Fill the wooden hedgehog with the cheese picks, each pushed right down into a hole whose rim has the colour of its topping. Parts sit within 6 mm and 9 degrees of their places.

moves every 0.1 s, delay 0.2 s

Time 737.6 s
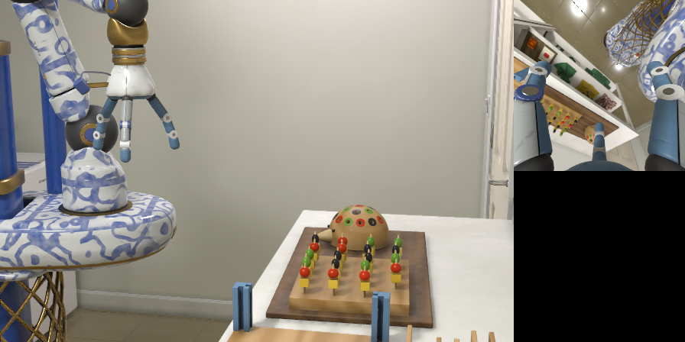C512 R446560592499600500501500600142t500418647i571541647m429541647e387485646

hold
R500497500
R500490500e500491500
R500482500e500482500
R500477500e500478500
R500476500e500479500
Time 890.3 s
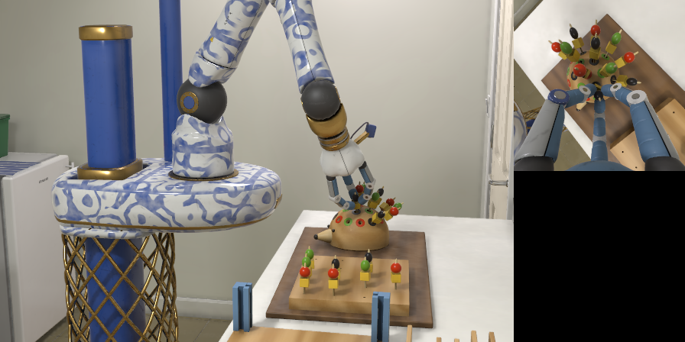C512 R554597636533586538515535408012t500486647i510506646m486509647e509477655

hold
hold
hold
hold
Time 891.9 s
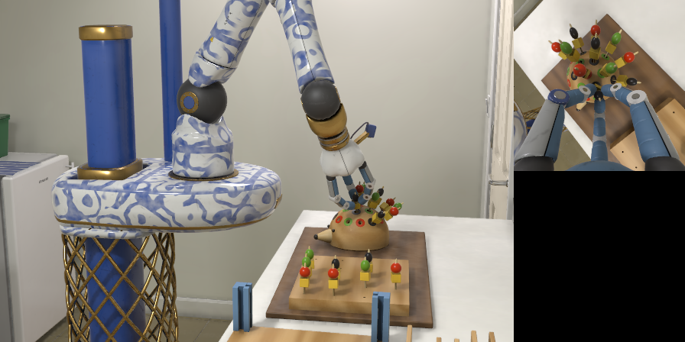C512 R554597636533586538515535408012t500486647i510506646m486509647e509477655

hold
hold
hold
hold
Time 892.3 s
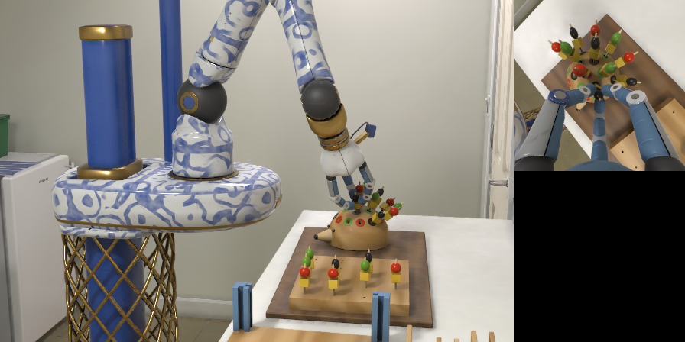C512 R554597636533586538515535408012t500486647i510506647m486508647e509477655

Rt500505498i497499499m505494497
Rt500502499i499500499m502498499
Rt500499500i501500500m499500500
Rt500499500i501501500m499501500
Rt500498500i502501500m498501500
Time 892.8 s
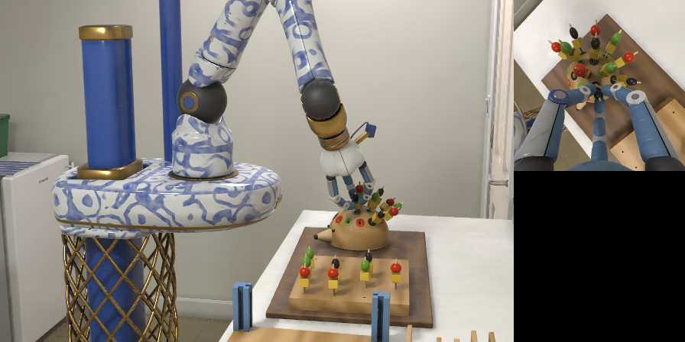C512 R554597636533586538515535408012t500486647i510506647m486509647e509477655

Rt500497500i502502500m498501500
Rt500494500i507504500m495502500
Rt500494500
Rt500497500m498501500
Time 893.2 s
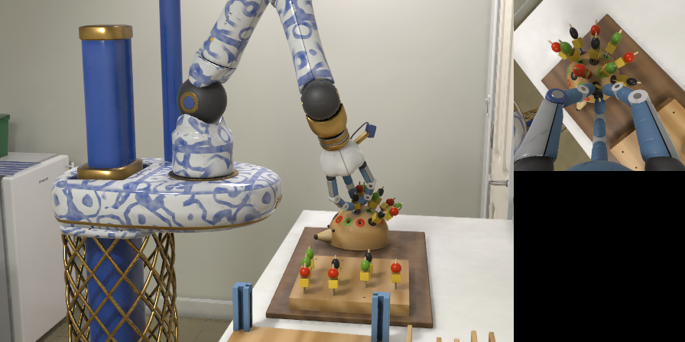C512 R554597636533586538515535408020t500482647i513508647m483510647e509477655

hold
R500499500m501499500
R498495498i501500500
R496491496
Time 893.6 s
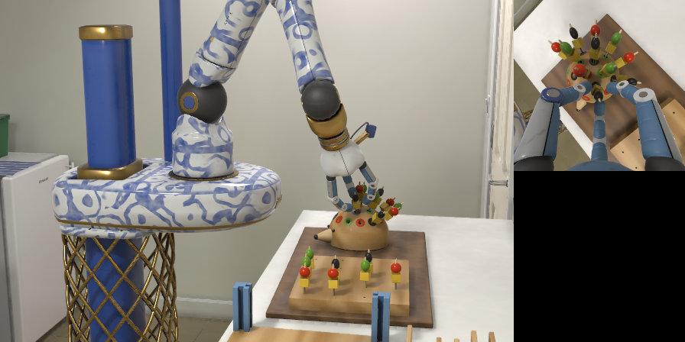C512 R554597636533586538515535408027t500479647i518511647m481511647e509477655

R494486493
R492484489499501499500
R488485483497502497500
R485487477495503496500
